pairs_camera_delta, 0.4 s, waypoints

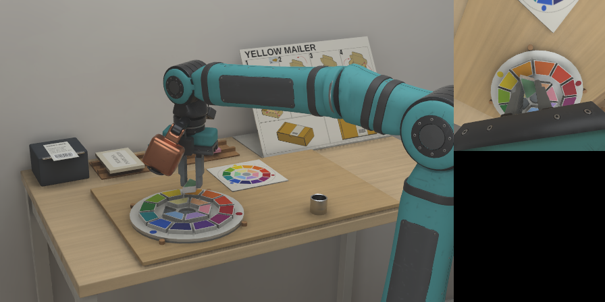R -78 66 1500, 1 93 36, 97 8 -23, 24. Camera 667, 0 -93 -36

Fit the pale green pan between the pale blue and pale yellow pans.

position x=-45 y=+30 z=-45 rotation rx=-0.4 ry=-8.9 rz=-3.0 grip=-24
